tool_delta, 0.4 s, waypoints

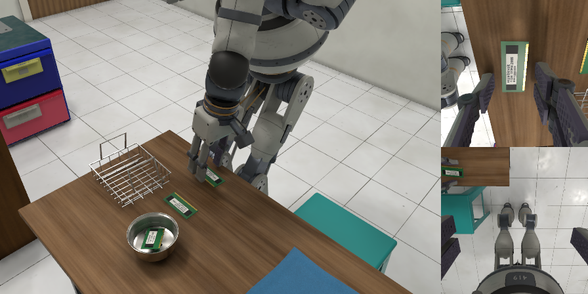R -119 238 757, 0 100 0, -71 0 70, 120. L -11 523 588, -14 99 8, -74 -5 -68, 46. Camera 553, 2 63 78, 100 -3 0

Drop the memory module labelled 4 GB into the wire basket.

R500500500 L501500511500500500500
